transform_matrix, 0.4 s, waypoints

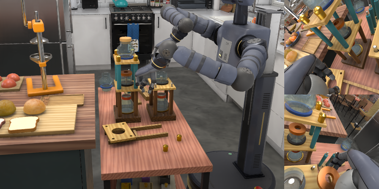R 484 58 245, 11 17 -98, 82 -57 0, 50, tips 15 13 124, 24 78 126, 6 78 125, -10 42 56, -22 42 51. L 610 319 202, 0 0 -100, -76 65 0, 7, tips 15 -31 124, 16 -62 125, 7 -43 74, -10 -40 66, -22 -39 60. Base. Camera 865 1621 699, -17 -92 -36, -98 18 0
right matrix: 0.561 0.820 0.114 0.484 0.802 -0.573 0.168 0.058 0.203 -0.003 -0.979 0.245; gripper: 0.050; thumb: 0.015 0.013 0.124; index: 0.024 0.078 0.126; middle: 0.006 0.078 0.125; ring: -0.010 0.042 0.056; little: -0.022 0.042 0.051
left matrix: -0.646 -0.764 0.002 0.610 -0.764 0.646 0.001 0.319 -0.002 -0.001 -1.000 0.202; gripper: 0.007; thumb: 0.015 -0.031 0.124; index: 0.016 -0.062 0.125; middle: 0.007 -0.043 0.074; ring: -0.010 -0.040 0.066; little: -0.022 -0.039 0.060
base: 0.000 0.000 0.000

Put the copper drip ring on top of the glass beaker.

right matrix: 0.494 0.864 0.101 0.497 0.845 -0.504 0.177 0.132 0.204 -0.002 -0.979 0.268; gripper: 0.036; thumb: 0.016 0.031 0.122; index: 0.023 0.069 0.124; middle: 0.006 0.069 0.123; ring: -0.009 0.041 0.057; little: -0.021 0.041 0.052
left matrix: -0.646 -0.764 0.002 0.610 -0.764 0.646 0.000 0.319 -0.001 -0.002 -1.000 0.203; thumb: 0.016 -0.031 0.124; index: 0.016 -0.061 0.125; middle: 0.006 -0.043 0.074; little: -0.021 -0.039 0.060
